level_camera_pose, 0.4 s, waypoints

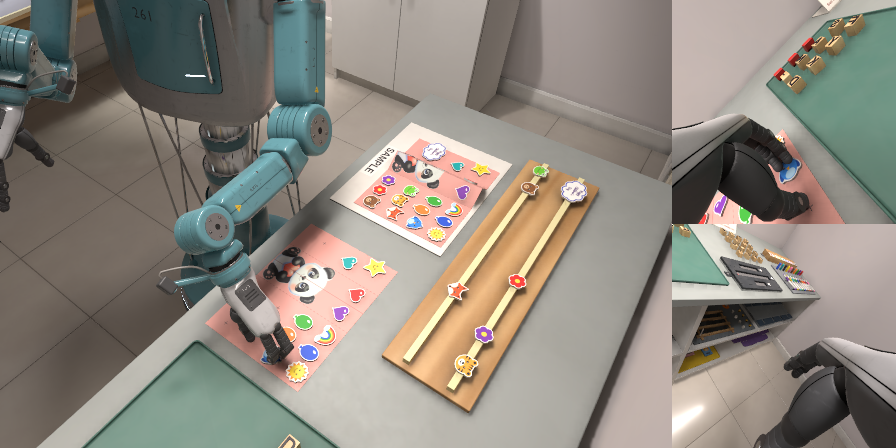R -541 610 667, 0 100 0, -32 0 -95, 96, tips 15 -12 123, 21 106 124, 4 106 125. L -123 762 435, 1 100 -1, -77 1 64, 38, tips 15 -20 125, 21 -73 125, 4 -74 125. Base. Camera 781, 0 73 68, 100 0 0
R365652417500600500468500405096t500500500i500500500m500500500 L469690359501600499423501564038t500500500i500500500m500500500 B500500500

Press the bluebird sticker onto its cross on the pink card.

R365652416 L473682361500600500423500564043t500502500i500496500m501497500
